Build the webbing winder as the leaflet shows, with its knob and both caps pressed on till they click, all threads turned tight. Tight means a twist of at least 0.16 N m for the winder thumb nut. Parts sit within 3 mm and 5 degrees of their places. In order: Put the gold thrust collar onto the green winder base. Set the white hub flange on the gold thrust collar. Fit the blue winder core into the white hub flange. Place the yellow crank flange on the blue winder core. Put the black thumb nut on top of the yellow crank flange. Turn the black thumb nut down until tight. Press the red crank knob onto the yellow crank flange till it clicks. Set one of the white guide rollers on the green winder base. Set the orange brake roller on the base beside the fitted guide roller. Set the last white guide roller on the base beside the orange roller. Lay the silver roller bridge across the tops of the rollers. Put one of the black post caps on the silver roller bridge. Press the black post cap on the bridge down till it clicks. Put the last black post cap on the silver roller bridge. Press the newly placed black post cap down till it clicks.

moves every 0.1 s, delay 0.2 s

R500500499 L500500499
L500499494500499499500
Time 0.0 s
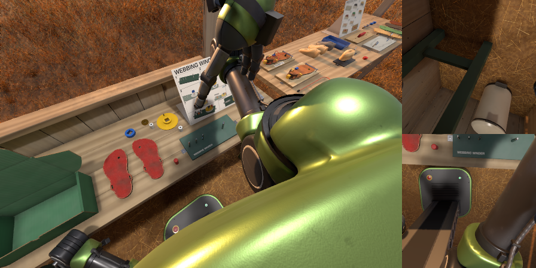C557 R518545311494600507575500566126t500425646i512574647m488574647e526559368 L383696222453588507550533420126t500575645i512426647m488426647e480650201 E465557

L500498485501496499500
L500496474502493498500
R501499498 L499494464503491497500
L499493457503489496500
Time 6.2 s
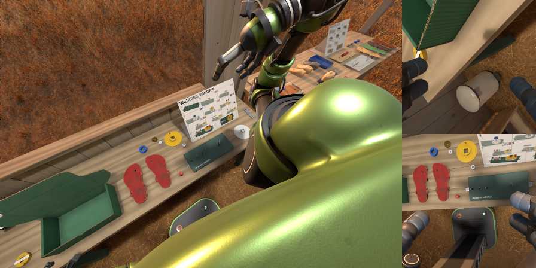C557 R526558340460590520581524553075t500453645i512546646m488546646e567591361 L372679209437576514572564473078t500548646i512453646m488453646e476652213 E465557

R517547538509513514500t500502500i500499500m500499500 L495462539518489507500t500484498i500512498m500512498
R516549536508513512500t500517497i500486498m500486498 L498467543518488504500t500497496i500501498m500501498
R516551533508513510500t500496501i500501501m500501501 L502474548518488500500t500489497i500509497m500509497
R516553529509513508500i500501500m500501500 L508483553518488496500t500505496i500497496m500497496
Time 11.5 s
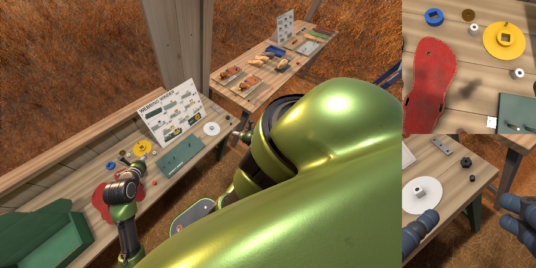C557 R561660361495564576600500506059t500461646i512538646m488538646e524652257 L421659307448574542563500578126t500575645i512426647m488426647e455653191 E465557

hold
hold
hold
hold
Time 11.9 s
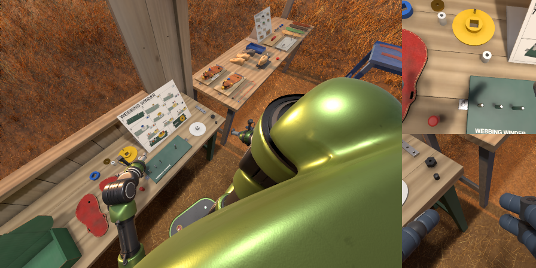C557 R560660362495564577600500507059t500461646i512538646m488538646e527652258 L421659308448574542563500578126t500575645i512426647m488426647e456653194 E465557

hold
hold
hold
hold
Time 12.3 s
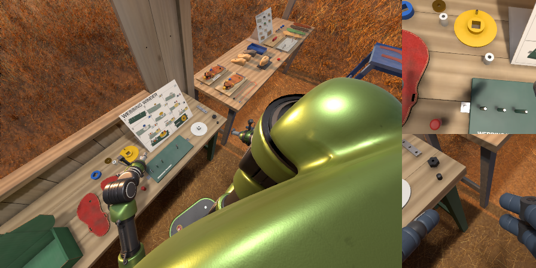C557 R561659362495564576600500506059t500461646i512538646m488538646e529652258 L422660308448574542563500578126t500575645i512426647m488426647e458653194 E465557

hold
hold
E512502
E539506
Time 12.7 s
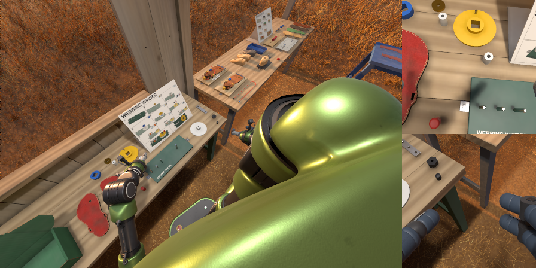C557 R561659362495564576600500506059t500461646i512538646m488538646e529652258 L422659308448574542563500578126t500575645i512426647m488426647e458653194 E465557

E572511
E597514
E604515
E588513
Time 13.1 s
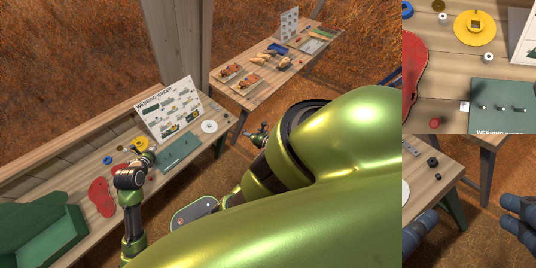C559 R583659351508564576599500489059t500461646i512538646m488538646e533651254 L436659322456574551576500566126t500575645i512426647m488426647e452652203 E475559

E557508
hold
hold
hold
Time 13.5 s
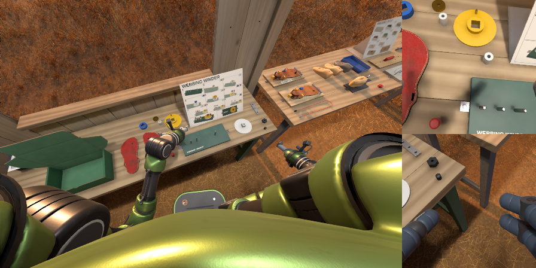C561 R618658319534564569590500456059t500461646i512538646m488538646e538650245 L470658341476574563593500536126t500575645i512426647m488426647e445652224 E495562

hold
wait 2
L497507508498496499500t500495500i500505499m500505499
L493515518496492497500t500488500i500512499m500512499
L488524530494487495500t500488500
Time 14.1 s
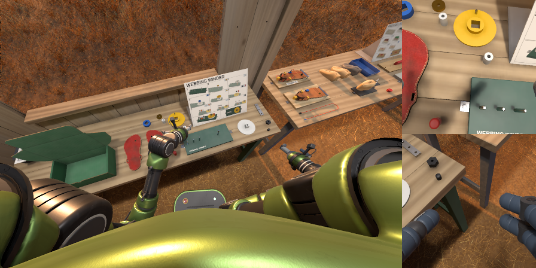C562 R620658316535564568589500454059t500461646i512538646m488538646e538650244 L472658342477574563594500534126t500575645i512426647m488426647e444651226 E496562

L484529536492484494500t500489500i500511500m500511500
L481531540491482493500t500489500i500512500m500512500
L480530541491481492500t500488500i500513500m500513500
L478527541492481492500t500489500i500512500m500512500
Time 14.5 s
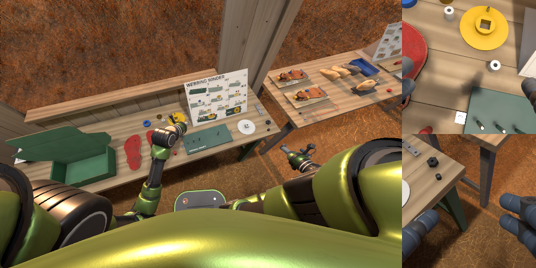C562 R620658316535564568589500454059t500461646i512538646m488538646e538650244 L468667352473580553588498548104t500561646i512440647m488440647e448653234 E496562

L476525540493481492500t500489500i500512500m500512500
L474523539493481493500t500489500i500512500m500512500
L472521538493480492500t500489500i500511500m500511500
L471518537493480492500t500496500i500503500m500503500
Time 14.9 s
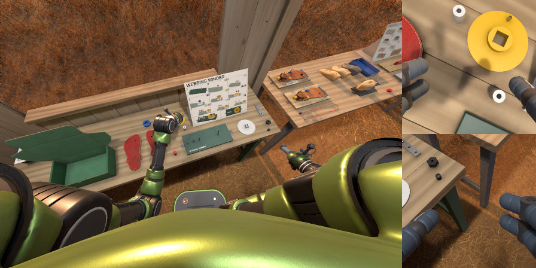C562 R620658316535564568589500454059t500461646i512538646m488538646e538650244 L460677366471588538574496567076t500548646i512454647m488454647e451653249 E496562

L469516536494480492500t500482497i500514498m500514498
L468514535494480492500t500497500i500502500m500502500
L467512534494480492500t500483496i500514498m500514498
L465509532495480493500t500505501i500497501m500497501
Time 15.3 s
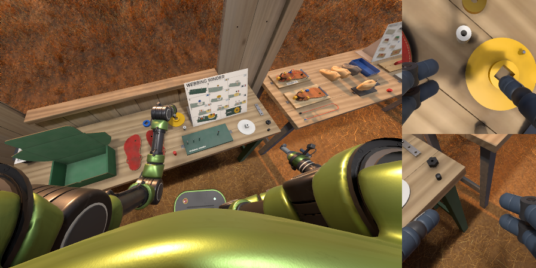C562 R620658316535564568589500454059t500461646i512538646m488538646e538650244 L450684379472593523555496583052t500535645i512466646m488466646e451650265 E496562

L464507531495480493500
L464505527496480493500
L466503524496482493500
L471501519497485494500
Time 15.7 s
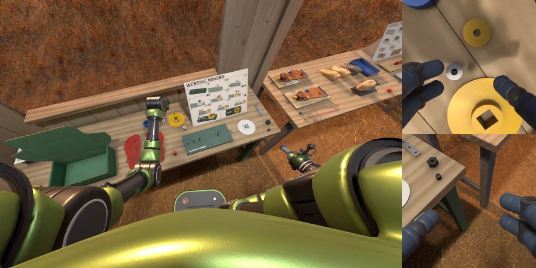C562 R620658316535564568589500454059t500461646i512538646m488538646e538650244 L438688390477597510533498594052t500535645i512466647m488466647e449645280 E496562

L477500514498488496500
L486499508
L493499503500496499500
hold
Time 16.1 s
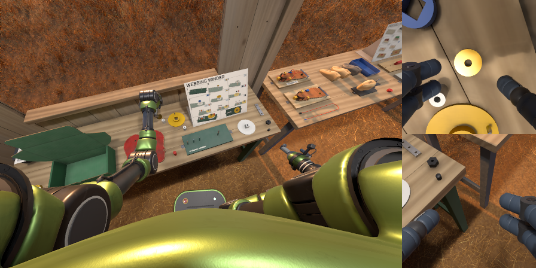C562 R620658316535564568589500454059t500461646i512538646m488538646e538650244 L428688396482598503516500599055t500537646i512465647m488465647e445640290 E496562

L500499499500500500500
hold
hold
hold
hold
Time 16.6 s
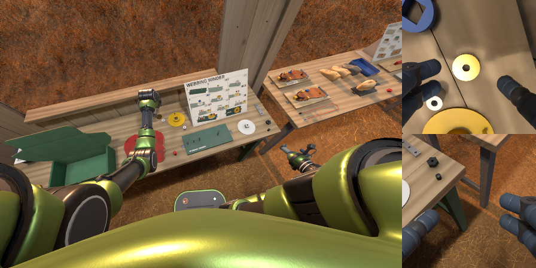C562 R620658316535564568589500454059t500461646i512538646m488538646e538650244 L427689397483598502514500599055t500537646i512465647m488465647e444639292 E496562

L501498499
hold
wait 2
L500505499500500497500t500496500i500504500m500504500
L499510498499500493500t500495500i500505500m500505500
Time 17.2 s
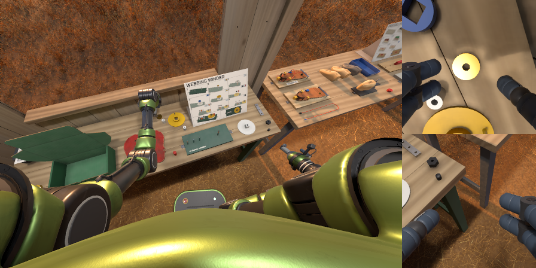C562 R620658316535564568589500454059t500461646i512538646m488538646e538650244 L427688397483598502514500599055t500537646i512465647m488465647e444639292 E496562

L498517497499500491500t500495500i500505500m500505500
L498521497499500490500t500495500i500505500m500505500
L499523498499500491500t500495500i500505500m500505500
L499521498499500492500t500495500i500505500m500505500
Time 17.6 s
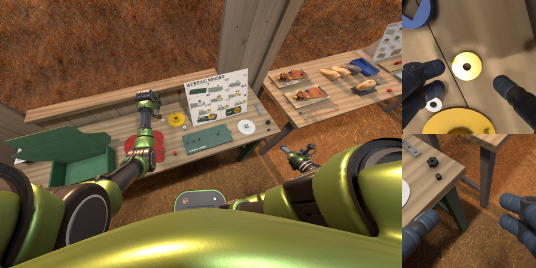C562 R620658316535564568589500454059t500461646i512538646m488538646e538650244 L427692396490599501514500599047t500533646i512469647m488469647e443638292 E496562

L499517498499500494500t500495500i500505500m500505500
L499513498t500495500i500505500m500505500
L500507499500500498500t500495500i500505500m500505500
Lt500495500i500505500m500505500
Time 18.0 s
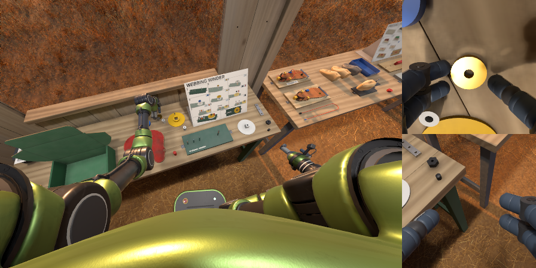C562 R620658316535564568589500454059t500461646i512538646m488538646e538650244 L427700396499600500514500599036t500527646i512474647m488474647e441638293 E496562

Lt500495500i500505500m500505500
Lt500495500i500505500m500505500
Lt500495500i500505500m500505500
Lt500495500i500505500m500505500
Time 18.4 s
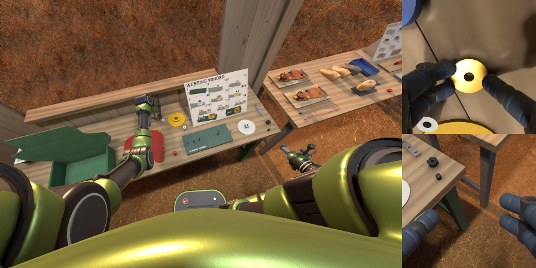C562 R620658316535564568589500454059t500461646i512538646m488538646e538650244 L427701396500600500514500599024t500521646i512480647m488480647e440637293 E496562

Lt500495500i500500499m500506500
Lt500493497i500506498m500506498
Lt500486494i500511496m500511496
Lt500480490i500516494m500516493
hold
L500499499
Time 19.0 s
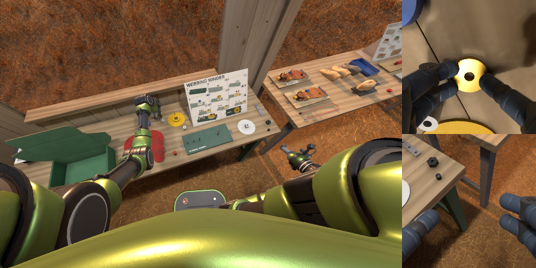C562 R620658316535564568589500454059t500461646i512538646m488538646e538650244 L427701396500600500514500599020t500519646i512482647m488482647e440637294 E496562

L500497499
L500496499
hold
hold
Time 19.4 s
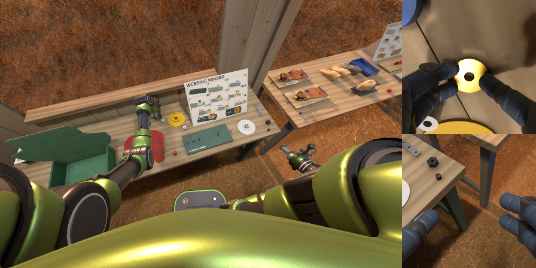C562 R620658316535564568589500454059t500461646i512538646m488538646e538650244 L427701396500600500514500599020t500519645i512482647m488482647e440637294 E496562

hold
L501489499
L503479497500501500500
L512470491500503500500
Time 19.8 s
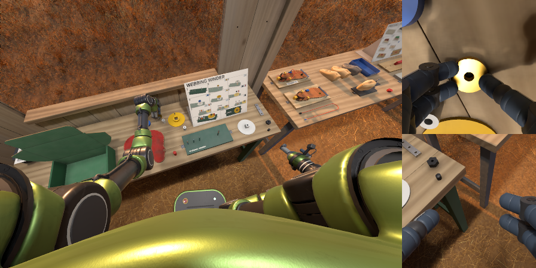C562 R620658316535564568589500454059t500461646i512538646m488538646e538650244 L427700396500600500514500599020t500519645i512482647m488482647e440637293 E496562

L523469483500506500500
L537470475500510501500
L546472470500512501500
L553475467500514501500
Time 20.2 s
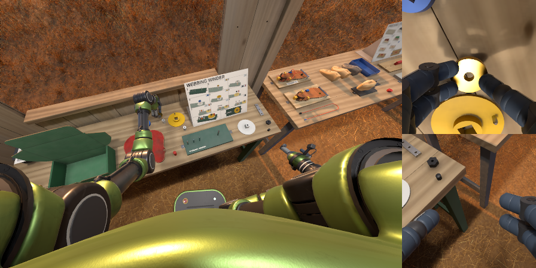C562 R620658316535564568589500454059t500461646i512538646m488538646e539650244 L432691392500600500519500598020t500519645i512482647m488482647e442639290 E496562

L556479467500514500500
L558482468500515500500
L560484469499515500500
L561485470499515500500
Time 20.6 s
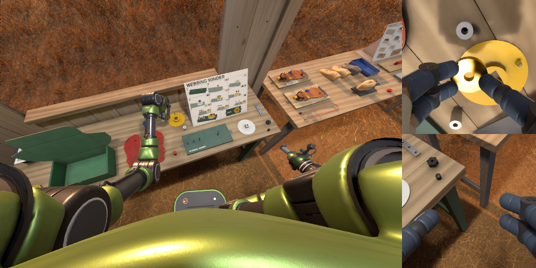C562 R620658316535564568589500454059t500461646i512538646m488538646e538650244 L450683382499600501534499594020t500518645i512482647m488482647e448645282 E496562

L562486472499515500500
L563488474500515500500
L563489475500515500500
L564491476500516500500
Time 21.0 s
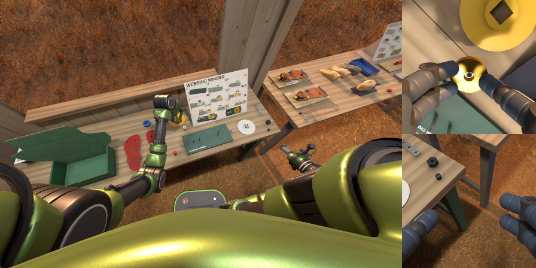C562 R620658316535564568589500454059t500461646i512538646m488538646e538650244 L471678373498600501550500586020t500518645i512482647m488482647e453647275 E496562

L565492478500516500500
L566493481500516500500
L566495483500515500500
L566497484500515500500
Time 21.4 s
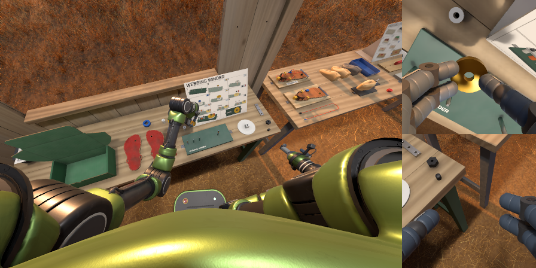C562 R620658316535564568589500454059t500461646i512538646m488538646e538650244 L494675365498600502566500575020t500518645i512482647m488482647e459648273 E496562

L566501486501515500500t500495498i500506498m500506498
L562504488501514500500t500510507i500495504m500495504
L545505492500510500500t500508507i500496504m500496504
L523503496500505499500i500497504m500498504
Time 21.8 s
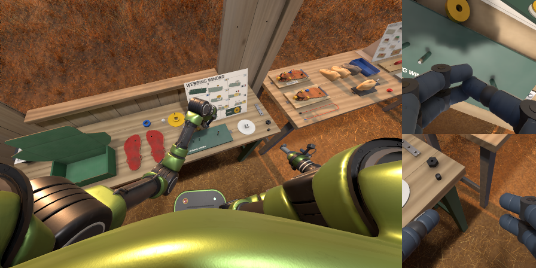C562 R620658316535564568589500454059t500461646i512538646m488538646e538650244 L517674360497600502578501562000t500502639i512495642m488495642e466646275 E496562

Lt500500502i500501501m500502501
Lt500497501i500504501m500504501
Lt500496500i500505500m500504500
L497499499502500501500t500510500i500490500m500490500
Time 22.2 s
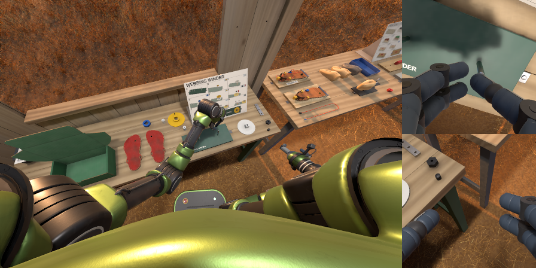C562 R619658316535564568589500454059t500461646i512538646m488538646e538650244 L526676359497600503582501557000t500509645i512492646m488493647e470644277 E496562

L494498499505499504500t500519500i500481500m500480500
L490497498509498506500t500527500i500472500m500472500
L485496498513497509500t500522500i500477500m500477500
L479497497515497510500
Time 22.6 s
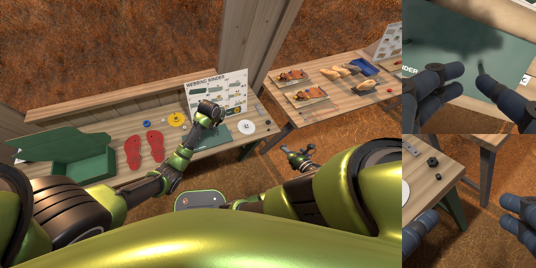C562 R620658316535564568589500454059t500461646i512538646m488538646e538650244 L524675359495600506582501557019t500519646i512483647m488483647e470645276 E496562

L474497498516496511500
L471497498516496511500
L468497498515495511500
L468499498512495509500m500499500
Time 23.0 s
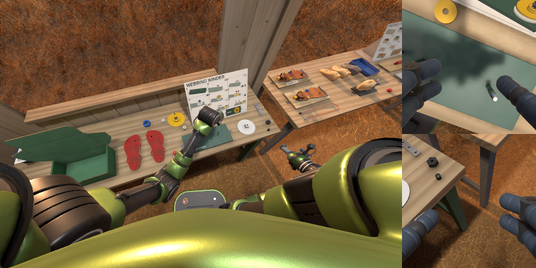C562 R620658316535564568589500454059t500461646i512538646m488538646e538650244 L517674359483596522580500561055t500537646i512465647m488465647e467647269 E496562

L470503499508495507500
L477505499505496504500
L486504499
hold
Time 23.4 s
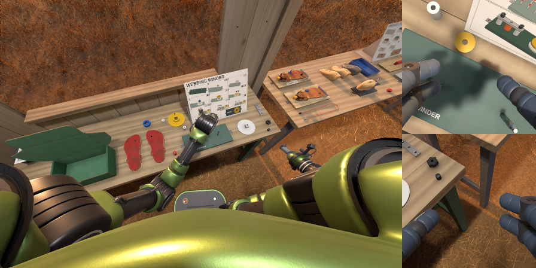C562 R620658316535564568589500454059t500461646i512538646m488538646e538650244 L507674359472590533576500565056t500537646i512464647m488464647e463650262 E496562

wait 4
L499499499
hold
hold
L496502503498504498500
L493504507496508497500
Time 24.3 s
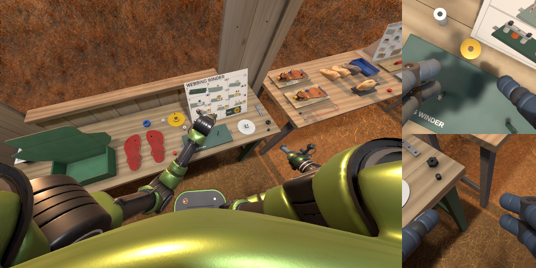C562 R620658316535564568589500454059t500461646i512538646m488538646e538650244 L504675359470589534575500566056t500537646i512464647m488464647e462651260 E496562

L489507511493512495500
L487509514491514494500
L486512516489516493500
L485513517488517493500
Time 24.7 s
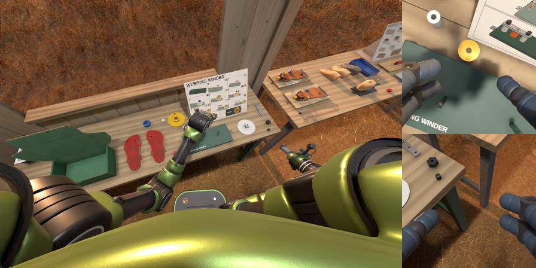C562 R620658316535564568589500454059t500461646i512538646m488538646e538650244 L502677362477592532581500559056t500537646i512464647m488464647e461651261 E496562

L486515516488517494500
L487516515489515494500
L490518512491512496500
L492518509494509497500
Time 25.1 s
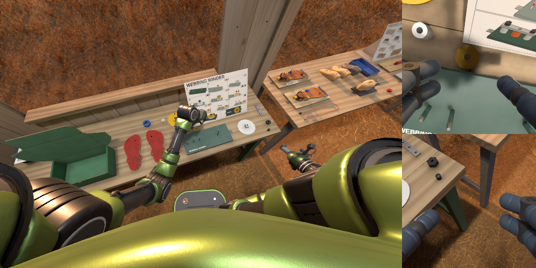C562 R620658316535564568589500454059t500461646i512538646m488538646e538650244 L498682368489597522591501541056t500537646i512464647m488464647e459649268 E496562

L495513505496506498500
hold
L499501499
hold
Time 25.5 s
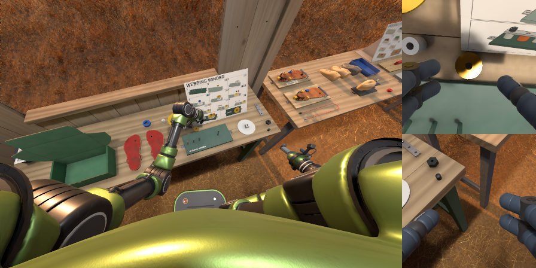C562 R620658316535564568589500454059t500461646i512538646m488538646e538650244 L495688371495599515595500531056t500537646i512464647m488464647e459647274 E496562

hold
L500505499499499500500t500495500i500505500m500505500
L500511500496499499500
L500518500494500498500t500495500i500505500m500505500
